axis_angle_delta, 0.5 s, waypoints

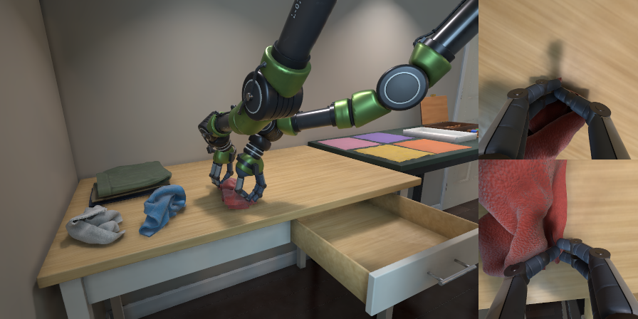R 534 205 839, 14 -6 -99, 5 -100 7, 0, tips 0 -6 142, 12 6 144, -12 7 144. L 697 251 840, 13 14 -98, 42 -91 -8, 0, tips 0 3 140, 12 -5 144, -12 -7 145. Base. Camera -201 533 1184, 90 -36 -26, -38 -92 -5

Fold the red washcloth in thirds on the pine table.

right position: -0.2 -1.9 6.4; rotation: 0.65 -0.73 0.21 3.8; thumb: 0.0 1.8 -1.0; index: 0.0 -1.4 -0.7; middle: 0.0 -1.7 -0.8
left position: -0.3 -1.3 6.5; rotation: -0.34 -0.68 -0.65 4.6; thumb: 0.0 -1.5 -0.8; index: 0.0 1.4 -0.7; middle: 0.0 1.6 -0.8
base: 0.0 0.0 0.0
